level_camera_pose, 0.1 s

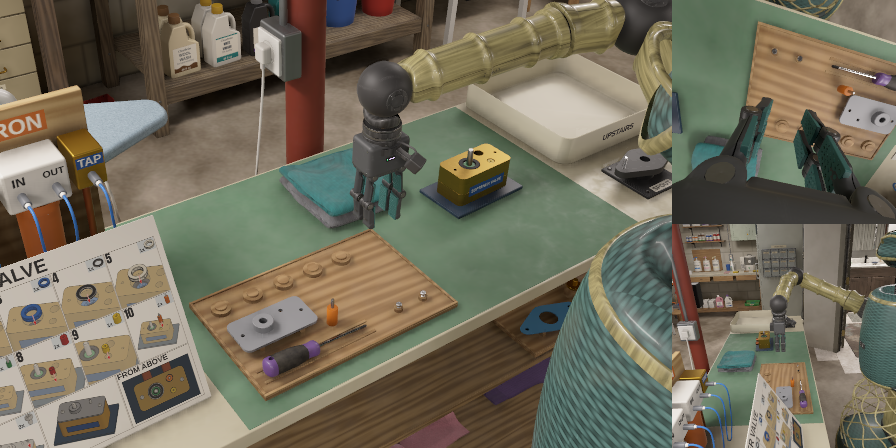R 93 872 1207, 0 100 1, -84 1 -54, 40. Base. Camera 1043, 2 60 80, 100 -3 0
R523718552500600501416501446040 B500500500

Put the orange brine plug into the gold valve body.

R514719540499600500418500442040
